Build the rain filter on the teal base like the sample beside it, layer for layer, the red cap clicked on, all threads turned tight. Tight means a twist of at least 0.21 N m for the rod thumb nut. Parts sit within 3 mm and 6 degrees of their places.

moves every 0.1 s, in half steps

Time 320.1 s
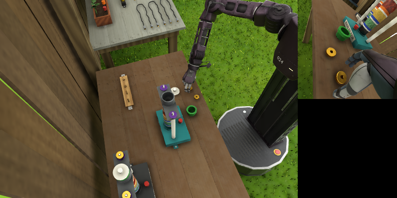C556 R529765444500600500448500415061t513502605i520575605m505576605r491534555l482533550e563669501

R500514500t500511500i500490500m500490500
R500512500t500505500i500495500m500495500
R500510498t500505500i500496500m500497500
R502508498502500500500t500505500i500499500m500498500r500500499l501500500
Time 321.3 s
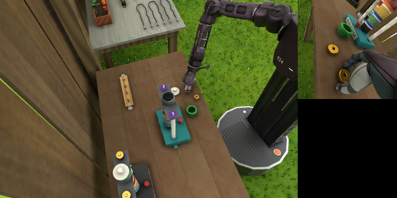C556 R529768444500600501448500415043t513511605i520567605m505567605r492534556l482533550e562672500

R504500500
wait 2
R500498498
hold
Rt500505500i500495500m500495500
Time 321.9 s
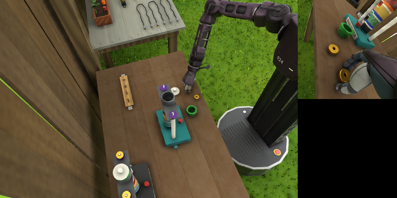C556 R529768444500600501448500415043t513511605i520567605m505567605r492534556l482533550e563672500

hold
Rt500505500i500495500m500495500
Rt500505500i500494500m500495500
Ri500494500m500495500
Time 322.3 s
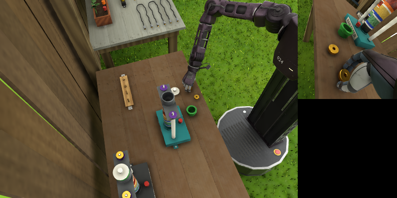C556 R529768444500600501448500415031t513517605i520561606m505561605r492534556l482533550e563672500

Rt500504500i500494500m500495500
Rt500505500i500494500m500495500
Rt499500500i500499500m500495500
Rt500504499i500498499m500499499r500500499
